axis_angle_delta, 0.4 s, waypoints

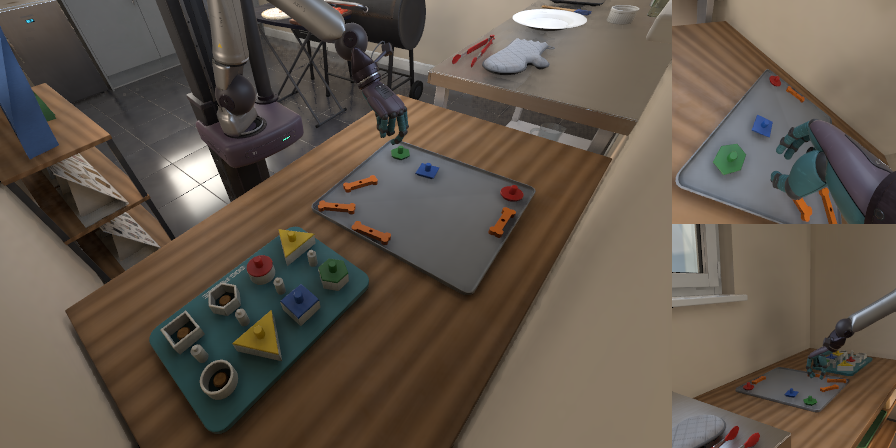R 493 208 103, 0 -1 -100, 100 10 0, 25, tips 15 27 124, 24 67 125, 6 67 125, -10 40 66, -21 39 60. Base. Camera 1000 -356 564, -56 41 -72, 64 77 -7

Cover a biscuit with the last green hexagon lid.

position: -1.2 6.1 -3.5; rotation: 0.07 0.03 1.00 1.7; gripper: 2.5; thumb: 0.0 -0.1 -0.1; index: 0.0 0.1 0.0; middle: 0.0 0.1 0.0; ring: 0.0 0.0 0.0; little: 0.0 0.0 0.0
base: 0.0 0.0 0.0
